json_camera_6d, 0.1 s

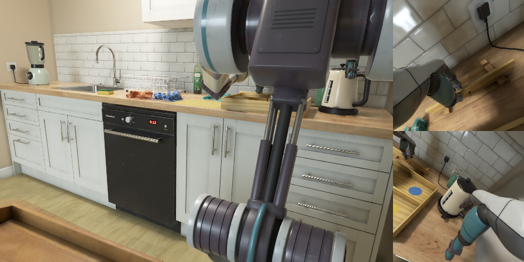R 653 -239 1079, -3 97 25, 48 -21 85, 119, tips 21 -14 152, 30 130 154, 6 130 155. L 393 -242 1614, -3 97 25, -48 21 -85, 2, tips 21 -46 153, 29 -68 155, 6 -69 154. Base. Camera 1128, 3 -97 -25
{"right": {"position": [0.653, -0.239, 1.079], "rotation": [-0.878, -0.144, 0.457, 0.478, -0.209, 0.853], "gripper": 0.119, "thumb": [0.021, -0.014, 0.152], "index": [0.030, 0.130, 0.154], "middle": [0.006, 0.130, 0.155]}, "left": {"position": [0.393, -0.242, 1.614], "rotation": [0.878, 0.149, -0.455, -0.478, 0.208, -0.853], "gripper": 0.002, "thumb": [0.021, -0.046, 0.153], "index": [0.029, -0.068, 0.155], "middle": [0.006, -0.069, 0.154]}, "base": [0.000, 0.000, 0.000]}

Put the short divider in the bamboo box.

{"right": {"position": [0.653, -0.239, 1.079], "rotation": [-0.878, -0.144, 0.457, 0.478, -0.209, 0.853], "gripper": 0.119, "thumb": [0.021, -0.014, 0.152], "index": [0.030, 0.130, 0.154], "middle": [0.006, 0.130, 0.155]}, "left": {"position": [0.393, -0.258, 1.609], "rotation": [0.877, 0.151, -0.456, -0.479, 0.208, -0.853], "gripper": 0.000, "thumb": [0.025, -0.072, 0.142], "index": [0.029, -0.048, 0.147], "middle": [0.007, -0.061, 0.150]}, "base": [0.000, 0.000, 0.000]}
